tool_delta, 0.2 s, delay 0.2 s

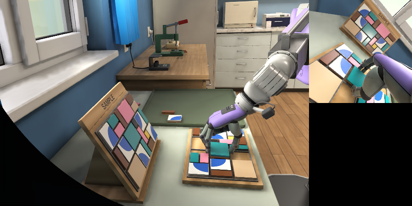R 167 389 693, -3 100 6, -99 -4 15, 48, tips 15 16 122, 23 80 123, 6 78 123, -8 28 65, -17 31 56. Base. Camera 1205, -1 33 94, 100 4 0

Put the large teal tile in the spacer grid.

R500500505502500500503t500499500i500502501m501501500r501500500l500500501 B500500500
